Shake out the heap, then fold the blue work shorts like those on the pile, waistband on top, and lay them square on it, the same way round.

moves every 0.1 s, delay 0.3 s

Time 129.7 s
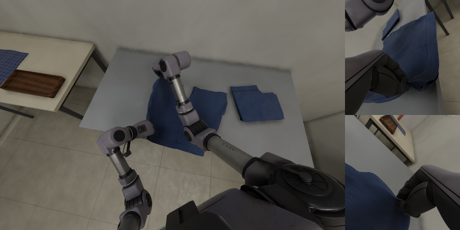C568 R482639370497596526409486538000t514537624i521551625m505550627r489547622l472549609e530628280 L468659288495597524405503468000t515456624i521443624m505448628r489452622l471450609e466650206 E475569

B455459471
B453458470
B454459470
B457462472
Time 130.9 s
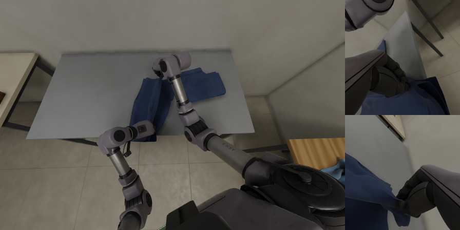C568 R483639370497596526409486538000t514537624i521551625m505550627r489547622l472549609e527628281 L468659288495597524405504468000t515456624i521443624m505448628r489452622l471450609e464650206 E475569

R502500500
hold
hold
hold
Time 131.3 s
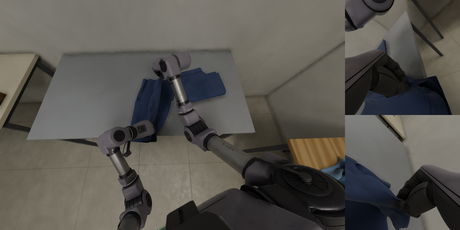C568 R482639370497596526409487538000t514537624i521551625m505550627r489547622l472549609e527628281 L468659288495597524405504468000t515456624i521443624m505448628r489452622l471450609e464650206 E475569

hold
R504502501500499501500 L501501500
R508504502500498502500 L502502500499501500500
R514506502500496502500 L504504500
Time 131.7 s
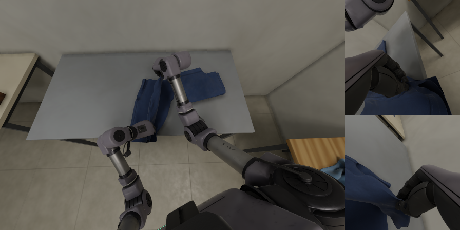C568 R482639370497596526409486538000t514537624i521551625m505550627r489547622l472549609e527628281 L468659288495597524405504468000t515456624i521443624m505448628r489452622l471450609e464650206 E475569

R517508503500495503500 L504505501499502501500
R519512504500495504500 L504507500498502501500
R520514505500494504500 L504507500498502501500
R519514505500494504500 L504507500498502500500
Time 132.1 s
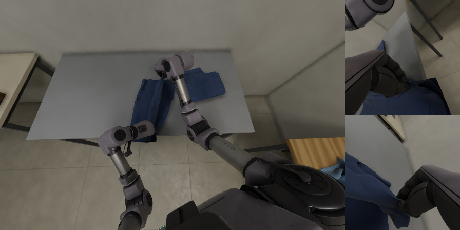C568 R486641371493596526407484534000t514537624i521551625m505550627r489547622l472549609e534631282 L469660288496597523405503469000t515456624i521443624m505448628r489452622l471450609e466650207 E475569

R517515504500494504500 L504508500498502500500
R516517504500494505500 L503508500498502501500
R516517505500494505500 L502508499498502501500
R515519505500494505500 L501508500498501500500
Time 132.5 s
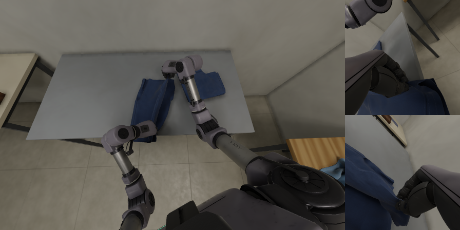C568 R494647372485596525406479526000t514537624i521551625m505550627r489547622l472549609e547634284 L471663288496598520404502472000t515456624i521443624m505448628r489451622l471450609e468650207 E475569

R514520505500495505500 L501508500498501500500
R512522505500495505500 L501508499498501500500
R510522504500495505500 L501509499498501500500
R506522503500495504500 L500509499498501500500
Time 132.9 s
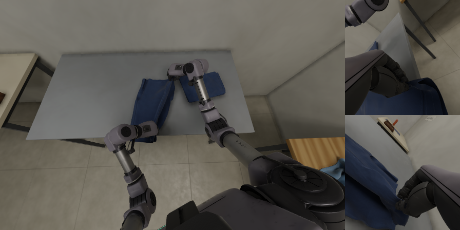C568 R500655374476594523406472518000t514537624i521551626m505550627r489547622l472549609e557634286 L472667288495598518403500474000t515456624i521443624m505448628r489450623l471450609e469649208 E475569

R503522501500496503500 L500509499
R502521499500497503500 L500508499498500499500
R502519498500498502500 L500507498
R501516498500499501500 L499506499499501500500
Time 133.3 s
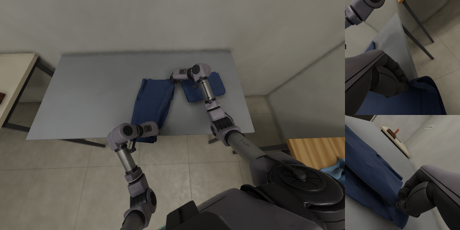C568 R503665374468593520407466511000t514537624i521552626m505549627r489547622l472549609e561634287 L472670289496599516403500476000t515456624i521443624m505448628r489450623l471450609e469649208 E475569

R500511498500499501500 L499505499
R500507499 L499502499499500500500
L499501499
R500501500
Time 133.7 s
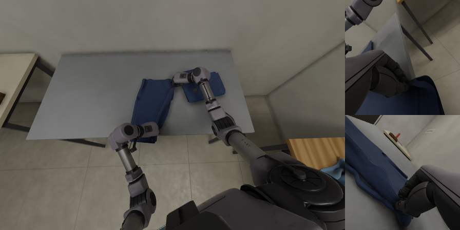C568 R503672373465592519408463509000t514537624i521552626m505549627r489547622l472549609e562634287 L473673288497599514403500477000t515456624i521443624m505448628r489450623l471450609e469649208 E475569

hold
Ri498482492r500501500 Lt504471485i499511495m500514493r500501499
Rt503521491i499490496m500497496r499507500l499506501 L501501499t503482491i500505497m500506495r500496500l499495501
R501502500t501501498i501509500m500512500r499515501l496518502 L501502499t501504498i501494500m500489499r499490500l497484501
Rt501486500i502517501m500523501r498525502l496519500 Lt500521500i501487501m500486499r498480500l496480501
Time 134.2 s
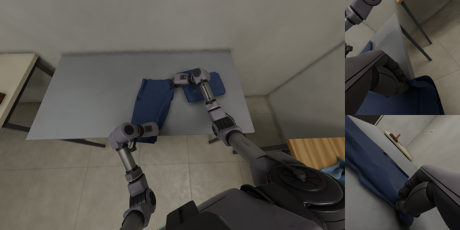C568 R504673373465592518408463508000t514537624i521552626m505549627r489547622l472549609e562634287 L473673288497599513403500477000t515456624i521442624m505448628r489450622l471450609e469649208 E475569

Rt500481501i502519499m500518500r498518500l496517499 Lt500525501i501486502m500482498r498482499l497486500
Rt500481502i501515499m500513499 L500500500l499495499
Rt500492500i501506499m500504498r500504498l499506499 Lt500508500i500497500m500493499r499494499l499495499
Rt500499500 Lt500501500m500498500r500498500l499496499
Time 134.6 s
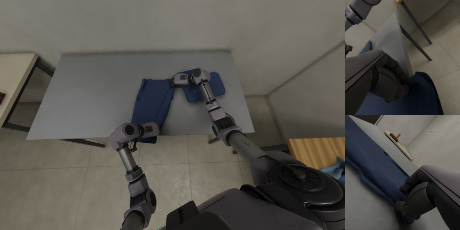C568 R504673373465592519408463509023t515529624i522566626m505568627r487569623l468567610e562634287 L473674288497599513403500477023t515470624i522431625m505434626r487433622l468432610e469649208 E475569

Ri500499500l500501500
Lm500501500
hold
hold
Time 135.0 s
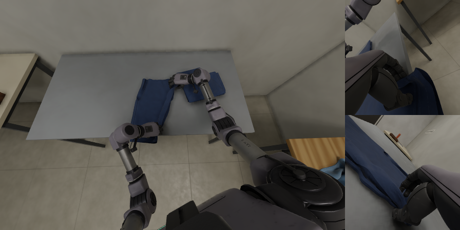C568 R504673373465592519408463508036t515522624i523572625m505572625r487572621l467573609e562634287 L473674288497599513403500477035t515478624i523428625m505427625r487428621l467427609e469649208 E475569

hold
R506498500 L501493500503499501500
R513496500 L501484499505497501500
R519492498 L499476498505494501500
R519486497 L493470498504491502500
R515477496 L483468496504488502500
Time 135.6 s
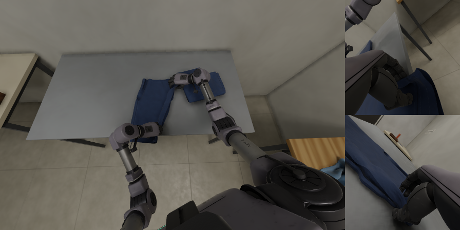C568 R505673373465592519408463508035t515522624i523572625m505572625r487572621l467573609e564634286 L473672288496599516403500476035t515478624i523428625m505428625r487428621l467427609e471650206 E475569

R513471495 L474470494503487501500
R510471493499500499500 L470478492501488500500
R509473491498501498500 L470484491499488499500
R510473489498503496500 L469487489498488499500
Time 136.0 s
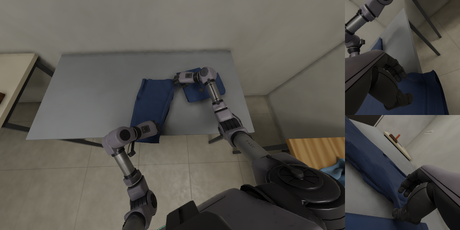C568 R513665372465592519408463509035t515522624i523572625m505572625r487572621l467573609e572635285 L468659287491597521408500461035t515478624i523428625m505428625r487428621l467427609e465650205 E475569

R511476486497503494500 L468489487498489499500
R511477482496503493500 L465490484498489499500
R509479480496504493500 L465492483498490499500
R510480477497504493500 L464494481498489499500
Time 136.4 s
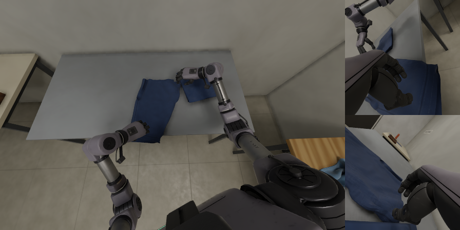C568 R518653367470594518406468512035t515522624i523572625m505572625r487572621l467573609e578635283 L455652282489598518416501445035t515478624i523428625m505428625r487428621l467427609e445650199 E475569

R509482477497503494500 L464496480498490499500
R507487480497502495500 L471498483499492499500
R505490486498502496500 L478499488499494500500
R503495493 L489500494
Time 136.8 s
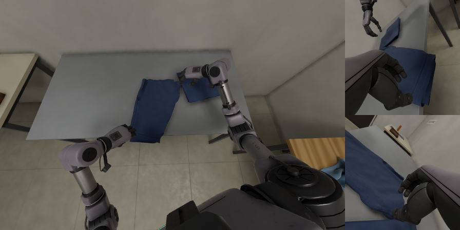C568 R523644358480597515404478519035t515522624i523572625m505572625r487572621l467573609e583636280 L439648275488598514426500433035t515478624i523428625m505428625r487428621l467427609e423643187 E475569

L497501498500499500500
hold
hold
hold
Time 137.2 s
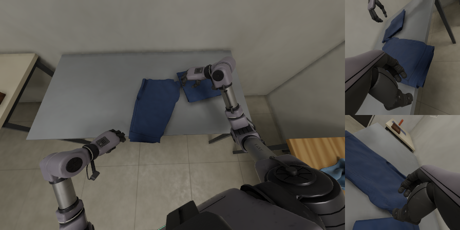C568 R524640352485598513404483521035t515522624i523572625m505572625r487572621l467573609e585636279 L431648270487599512431500428035t515478624i523428625m505428625r487428621l467427609e415638181 E475569

hold
R490501502500500499500t500497500i500502500m500502500r500502500l499502500
R479502505501500498500
R465503508503499498500t500498500i500502500
R457505510503499497500
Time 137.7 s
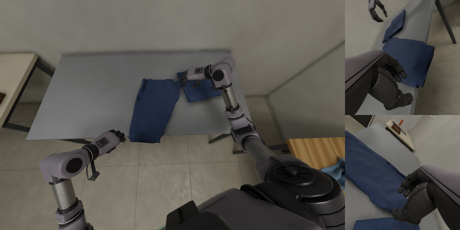C568 R524641353486598513404483521035t515522624i523572625m505572625r487572621l467573609e581637280 L432648270488599512431500428035t515478624i523428625m505428625r487428621l467427609e415638180 E475569

R453507510503499496500
R451509510504498496500
R451510509504498496500
R452511509504499496500
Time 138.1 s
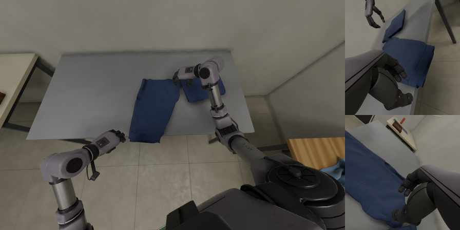C568 R509643357489598515403486520040t515519624i523574625m505574625r487574621l466575609e555638281 L432648270487598512431500428035t515478624i523428625m505428625r487428621l467427609e416638181 E475569

R452513508505499496500
R452514507505499496500
R453516507504499497500
R454518507504499497500
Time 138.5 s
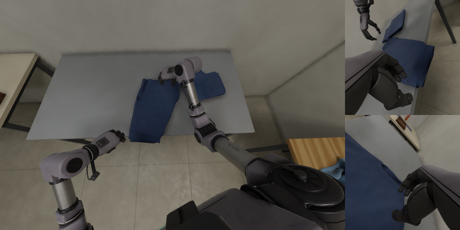C568 R487647361494598520402490517040t515519624i523574625m505574625r487574621l466575609e533632279 L432648270487598512431500428035t515478624i523428625m505428625r487428621l467427609e416638180 E475569

R455521506505499497500
R457522505505500498500
R467518504503500498500
R477513503503500499500
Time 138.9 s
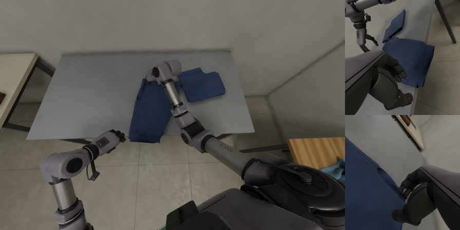C568 R467655364499597525401495514040t515519624i523574625m505574625r487574621l466575609e519624279 L432648270487598512431500428035t515478624i523428625m505428625r487428621l467427609e416638180 E475569

R489507502502500500500
hold
hold
hold
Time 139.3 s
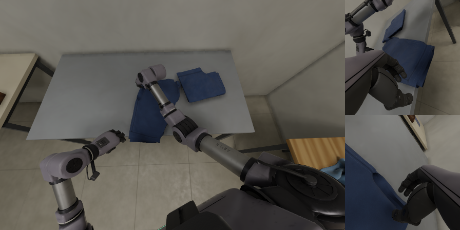C568 R454661365501596529401497514040t515519624i523574625m505574625r487574621l466575609e514619279 L432648270487598512431500428035t515478624i523428625m505428625r487428621l467427609e416638180 E475569

hold
R498505499500501501500
R495511498501502502500
R494516497501503502500
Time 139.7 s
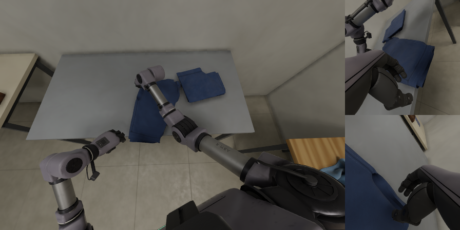C568 R454662365501596529401497514040t515519624i523574625m505574625r487574621l466575609e514619279 L432648270488598512431500428035t515478624i523428625m505428625r487428621l467427609e415638180 E475569

R495517497500503503500
R497519497500502502500
R499518499501502502500
R499516500
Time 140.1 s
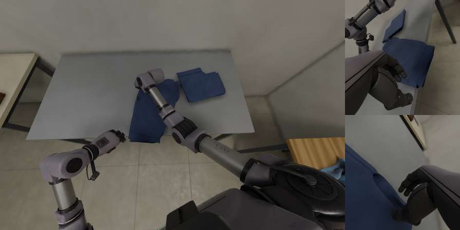C568 R452667365499595530402494517040t515519624i523574625m505574625r487574621l466575609e514621278 L432648270488598512431500428035t515478624i523428625m505428625r487428621l467427609e415638180 E475569

R500513500
R500507500
R500503500
hold
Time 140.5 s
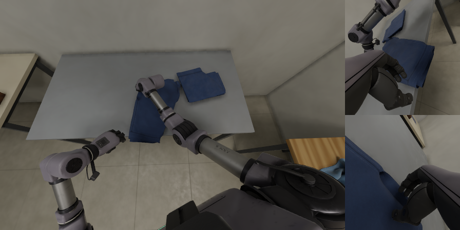C568 R451674364498595530402492519040t515519624i523574625m505574625r487574621l466575609e514621277 L432648270488598512431500428035t515478624i523428625m505428625r487428621l467427609e415638180 E475569

hold
Rt500502500i500499500m500499500r500499500l500499500
Rt500506500i500495500m500495500r500495500l501495500
hold
Rt500505500i500496500m500495500r500495500l501495500
Rt500504500i500496500m500495500r500495500l501495500
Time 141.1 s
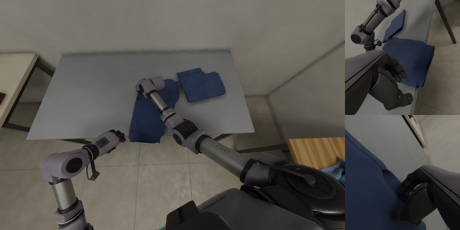C568 R451675364498595531402491519038t515520624i523574625m505574625r487574621l466574609e514622278 L432648270488598512431500428035t515478624i523428625m505428625r487428621l467427609e415638180 E475569

Rt500504500i500496500m500495500l501495500
Rt500504500i500496500m500495500r500495500l501495500
Rt500505500i500495500m500495500r500495500l501495500
Rt500505500i500496500m500495500l501495500
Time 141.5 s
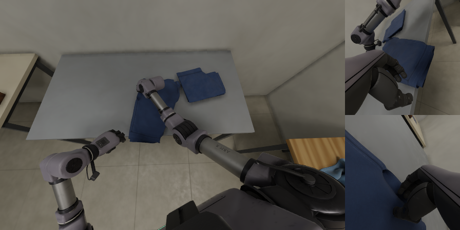C568 R451675364498595531402491519026t515526624i522568625m505567625r487567621l468568609e514622278 L432648270488598512431500428035t515478624i523428625m505428625r487428621l467427609e415638180 E475569

Rt500505500i500495500m500495500r500495500l501495500
Rt500505500i500495500m500495500r500495500l501494500
Rt500505500i500495500m500495500r500495500l501494500
Rt500505500i500495500m500495500r500495500l501494500
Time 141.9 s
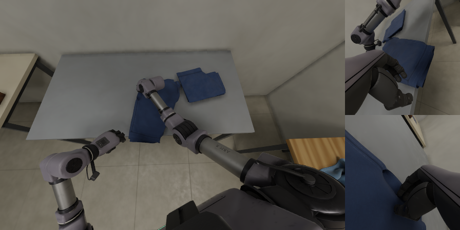C568 R451675364498595531402491519015t515532625i522563625m505561625r488562621l469561609e514622278 L432648270488598512431500428035t515478624i523428625m505428625r487428621l467427609e415638180 E475569

Rt500505500i500495500m500495500r500495500l501494500
Rt500505500i500495500m500495500r500495500l501494500
R501499500499500499500t500505500i499495500m500495500r500495500l501495500
R505498499498501497500t500506500i499494500m500495500r500495500
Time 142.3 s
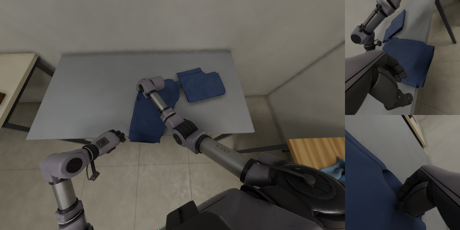C568 R451675364498595531402491519004t515537625i521557625m505555625r488556622l470554610e514622278 L432648270488598512431500428035t515478624i523428625m505428625r487428621l467427609e415638180 E475569

R508498498498501496500t500506500i499494499m500495500r500495500
R510500498498501497500i500496499m500499499
R510502499t501509497i499494498m500496498
R507504501t501515495i499491497m500495498r500499500
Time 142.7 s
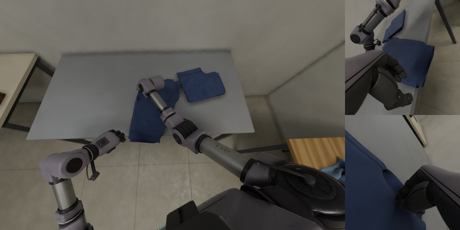C568 R453675364501596529402494520000t515541625i521552626m505550626r489550622l472549610e514622277 L432648270488598512431500428035t515478624i523428625m505428625r487428621l467427609e416638180 E475569

R504505500t502515495m500494498
hold
R500501500t502514495
hold
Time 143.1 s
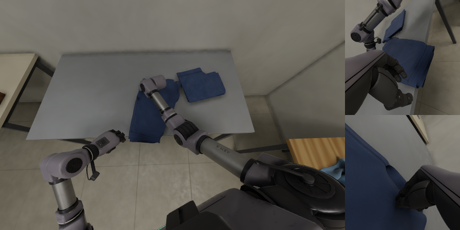C568 R456676364502596528402497521000t514542625i521551626m505549626r489547622l472549610e516623277 L432648270488599512431500428035t515478624i523428625m505428625r487428621l467427609e415638180 E475569

hold
R499501500
R497501500
R495500500
R495500500
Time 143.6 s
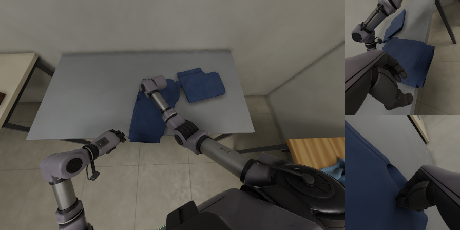C568 R456676364503596528402497521000t514543625i521550626m505549626r489547622l472549610e516623277 L432648270488598512431500428035t515478624i523428625m505428625r487428621l467427609e415638180 E475569

R495500500
R495501500
R495501500
R495500500
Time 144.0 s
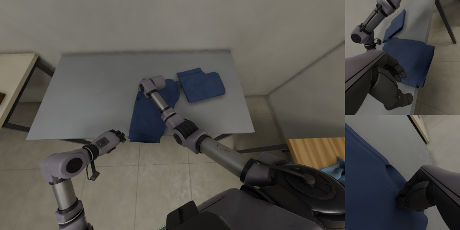C568 R454676364503596527402497521000t514542625i521550626m505548626r489547622l472549610e515621278 L432648270488598512431500428035t515478624i523428625m505428625r487428621l467427609e415638180 E475569

R495500500
R495500500
hold
hold
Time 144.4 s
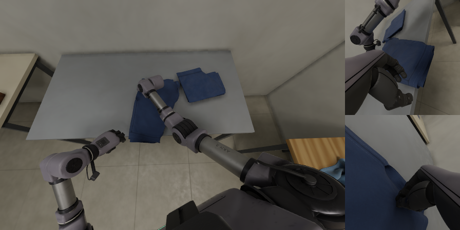C568 R452676364503596527402497521000t514542625i521550626m505548626r489547622l472549610e514620279 L432648270488598512431500428035t515478624i523428625m505428625r487428621l467427609e415638180 E475569

R499501500
hold
hold
R498501499
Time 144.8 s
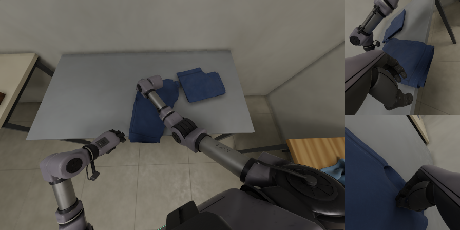C568 R452676364503596527402497521000t514542625i521550626m505548626r489547622l472549610e513619279 L432648270488598512431500428035t515478624i523428625m505428625r487428621l467427609e415638180 E475569

R496501499501500500500
R494501499
R494501498
R494501498
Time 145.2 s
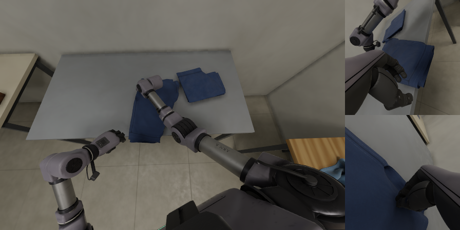C568 R451676364503596528402497521000t514542625i521550625m505548626r489547622l472549610e513619279 L432648270488598512431500428035t515478624i523428625m505428625r487428621l467427609e415638180 E475569

R495501499501500500500
R495501499
R494501499
R494501499501500499500
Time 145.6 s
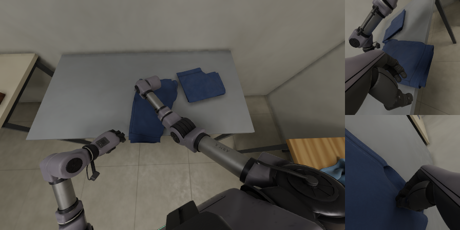C568 R448676363503596529402496521000t514542625i521550625m505548626r489547622l472549610e511618279 L432648270488598512431500428035t515478624i523428625m505428625r487428621l467427609e415638180 E475569

R495501499
R494501498
R494501499
R494501499501500500500
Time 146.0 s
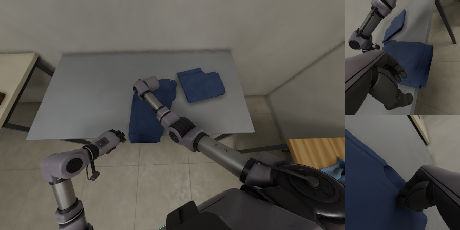C568 R446676363504595530402497521000t514542625i521550625m505548626r489547622l472549610e510616279 L432648270488598512431500428035t515478624i523428625m505428625r487428621l467427609e416638180 E475569

R495501499
R495501498
R495501498501500500500
R496501499
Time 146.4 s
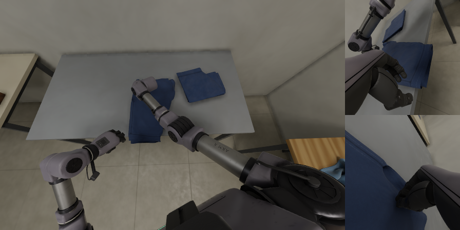C568 R444676363504595531402497521000t514542625i521550625m505548626r489547622l472549610e509614279 L432648270488598512431500428035t515478624i523428625m505428625r487428621l467427609e415638180 E475569

hold
hold
hold
R500493500
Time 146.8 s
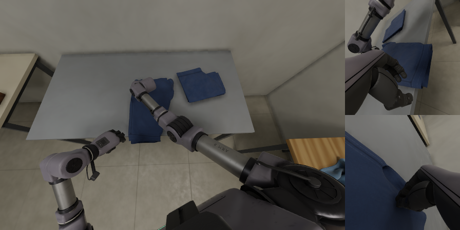C568 R442676362504595532402497521000t514542625i521550625m505548626r489547622l472549610e508614279 L432648270488598512431500428035t515478624i523428625m505428625r487428621l467427609e415638180 E475569

R501484500t502506498i500500499m500502499r499506501l499505500
R502477501499499500500t501491500i501511502m500517502r499514501l497515501
R505474502498498501500t501482500i502518501m500518500r498523500l495522500
R514475505497498501500t501482500i502519500m500519500r498517500l497516500
R526479508496497501500t500485499m500511498r499509499l499507499
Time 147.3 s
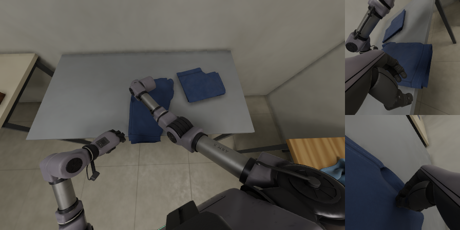C568 R443672362504595532402497521000t514542625i521552626m505550626r489550622l471551610e508615278 L432648270488599512431500428035t515478624i523428625m505428625r487428621l467427609e415638180 E475569

R537481511495497501500i501507499r499506499l499505499
R545482513495497501500
R549486513495496501500m500501500l499504500
R550490513495496501500
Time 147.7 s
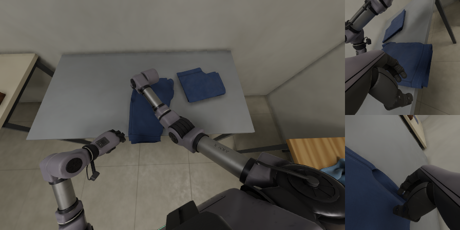C568 R451662364501596527402496517032t515524625i523571626m505571626r487569622l467569610e513618280 L431648270488599512431500428035t515478624i523428625m505428625r487428621l467427609e416638180 E475569

R549493513495497501500
R547496511495497501500
R543501509495496501500
R542505508495495500500
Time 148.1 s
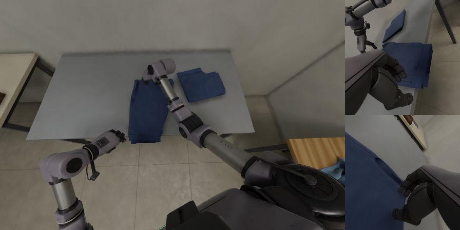C568 R471656370498598521401495512036t515521624i523573626m505572625r487573621l466573609e526623287 L432648270488599512431500428035t515478624i523428625m505428625r487428621l467427609e415638180 E475569

R540508507495495500500
R537509506495495500500
R528509504496496500500
R520507503498497500500
